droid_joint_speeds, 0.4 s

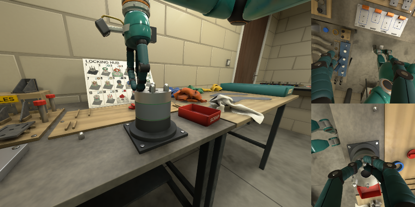R joints 104 77 -66 122 104 -93 85, 409 -202 998, 1 0 -100, 97 -26 1, 1, tips 0 -10 145, 12 8 146, -12 8 147. L joints 27 135 19 85 -44 113 -72, 339 403 1263, 0 0 -100, 0 -100 0, 126, tips 0 75 145, 12 -74 147, -12 -74 147. Torso joints 434. Base. Head -40 15. Camera 175 -60 1019, 74 -62 -26, -64 -77 0

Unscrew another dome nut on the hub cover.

[-0.11, -0.02, 0.14, -0.01, -0.02, -0.08, -2.05, 1.00, 0.000, 0.006, -0.003, 0.000, -0.005, -0.003, 0.000, -0.003, -0.001, 0.00, 0.00, 0.00, 0.00, 0.00, 0.00, 0.00, 0.00, 0.000, 0.000, 0.000, 0.000, 0.000, 0.000, 0.000, 0.000, 0.000, -0.001, 0.000, 0.000, 0.000, 0.00, 0.00]
